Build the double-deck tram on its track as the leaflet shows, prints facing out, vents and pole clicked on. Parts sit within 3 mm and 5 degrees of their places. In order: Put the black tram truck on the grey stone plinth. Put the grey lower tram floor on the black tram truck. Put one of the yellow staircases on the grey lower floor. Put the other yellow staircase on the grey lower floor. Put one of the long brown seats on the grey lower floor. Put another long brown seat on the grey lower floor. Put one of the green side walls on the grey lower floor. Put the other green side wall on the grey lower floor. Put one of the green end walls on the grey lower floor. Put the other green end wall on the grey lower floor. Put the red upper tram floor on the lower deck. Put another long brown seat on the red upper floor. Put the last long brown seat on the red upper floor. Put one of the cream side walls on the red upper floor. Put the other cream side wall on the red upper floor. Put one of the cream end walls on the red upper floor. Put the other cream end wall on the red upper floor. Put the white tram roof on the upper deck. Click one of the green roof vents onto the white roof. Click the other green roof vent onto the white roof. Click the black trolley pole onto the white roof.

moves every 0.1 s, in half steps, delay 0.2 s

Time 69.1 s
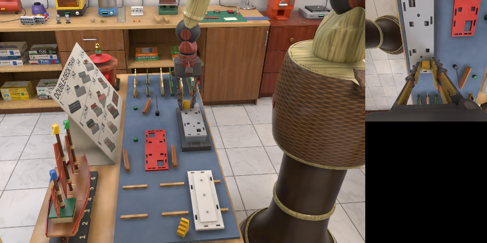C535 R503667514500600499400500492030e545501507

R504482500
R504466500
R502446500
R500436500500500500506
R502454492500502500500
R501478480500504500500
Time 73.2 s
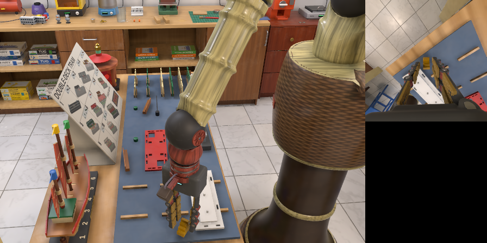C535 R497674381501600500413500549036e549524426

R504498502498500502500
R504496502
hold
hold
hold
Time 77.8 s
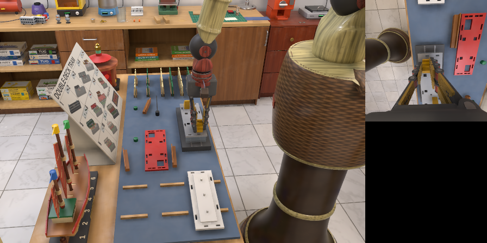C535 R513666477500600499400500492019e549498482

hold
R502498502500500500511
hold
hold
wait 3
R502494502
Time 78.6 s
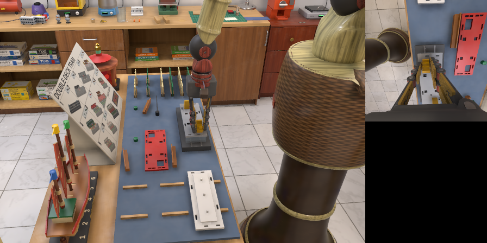C535 R513666477500600499400500492028e548498482

R502482502
R502468502
R502448500
R504438500
R500452498
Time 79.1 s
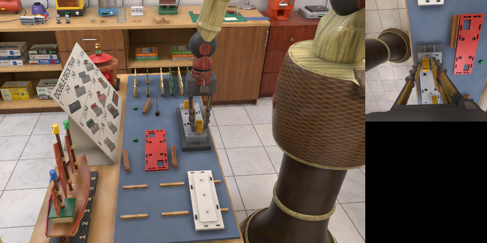C535 R513664477500600499400500492030e550496482

R494478490
R477496473
R460506456
R443524436500502500500
R435542423
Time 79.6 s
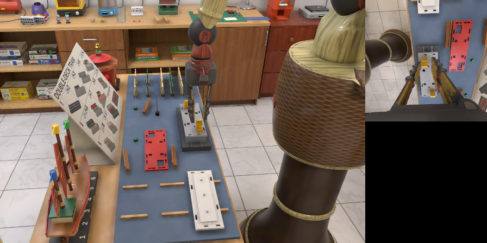C535 R511654474500600499400500492030e554490481

R435554425500502500500
R445558436
R464546457498502502500
R483526479
R496506494
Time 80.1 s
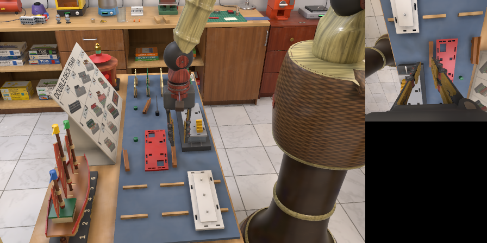C535 R494667456501600500400502494030e542505469

R502498500
hold
hold
hold
hold
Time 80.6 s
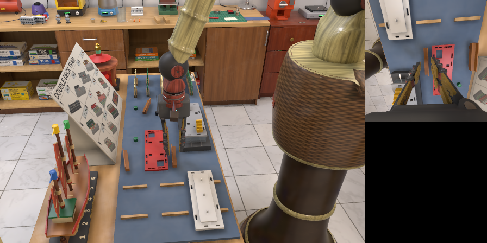C535 R491670453501600500400500494030e540509467

R502502502
R502510504
R502522504
R502528502
R502524500
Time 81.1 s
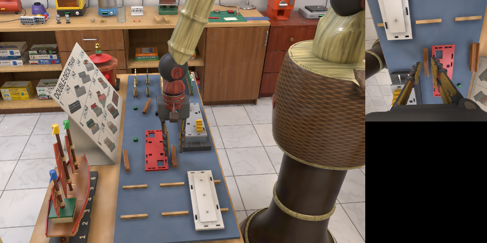C535 R491671452501600500400500494030e539510467

R502512500500500502470
R504504502
hold
R502498502
hold
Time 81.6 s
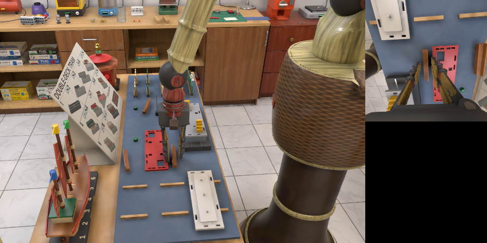C535 R491678453500600500400500494030e537514466

hold
hold
hold
R502480502
R502458504
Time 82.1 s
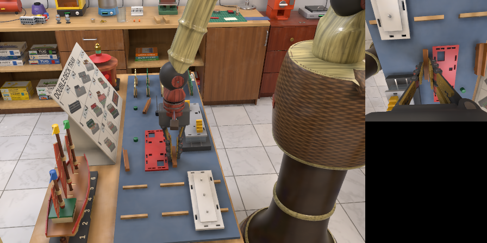C535 R491678453500600500400500494013e537514466

R507428514
R511410530
R520422561
R528450593500498498500
R535478617
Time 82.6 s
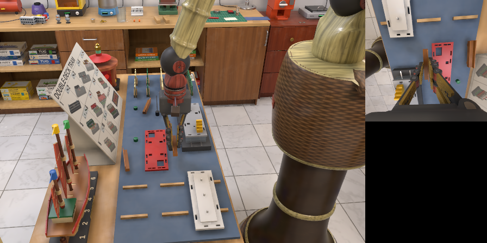C535 R492665455499600499400499494013e543504470

R535492627502498498500
R535498623
R532498607
R523496575502498500500
R516498543
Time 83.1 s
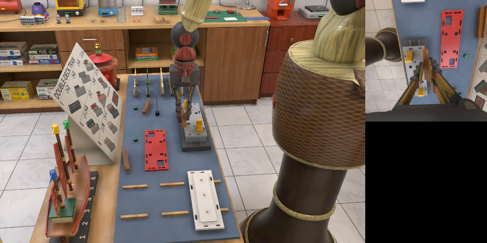C535 R499659481500600499400500493013e548495487

R509500520
R504504506
R502504502
R502502502
hold
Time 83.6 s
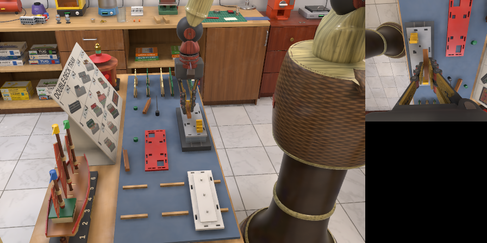C535 R503659495500600500400500492013e549495494

hold
hold
hold
hold
R502506502
R502512502
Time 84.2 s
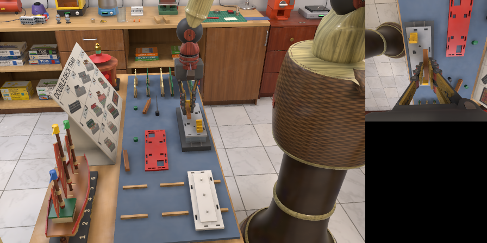C535 R504660495500600500400500492013e548495494

R502518502
R500518500
R502516500
R504510502
R504508502
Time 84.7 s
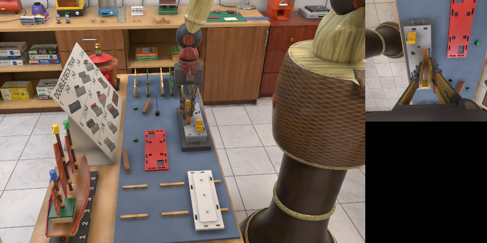C535 R503664495500600500400500492013e546499494

R502506502
hold
R502498502
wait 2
R502498502500500500511
hold
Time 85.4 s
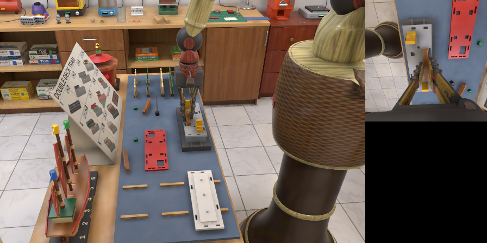C535 R503667495500600500400500492013e545501494

hold
hold
hold
hold
R502488500
R502474500
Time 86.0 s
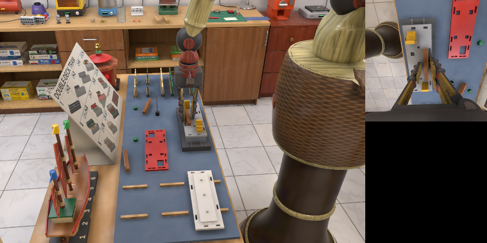C535 R503667495500600500400500492024e545501494

R502462502
R504464502
R500474504
R492488510500502500500
R473496527500506500500
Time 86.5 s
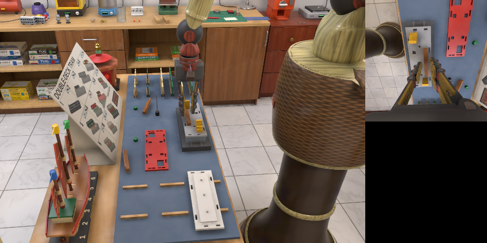C535 R503660495500600500400500492024e548496494

R450498546500510500500
R427498565500512500500
R413498578500514500500
R405498586500516500500
R403496586500516500500
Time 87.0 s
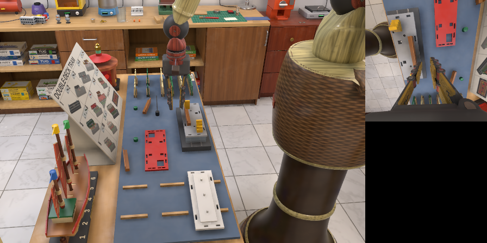C535 R491660506501600500400501499024e544499499

R409498580500516500500
R421504571502514502500
R442520554502510502500
R463540533
R485548515500502502500
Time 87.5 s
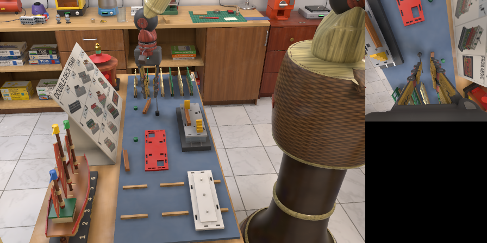C535 R467661527502600499401502513024e534511511

R496538504
R502520500
hold
hold
hold
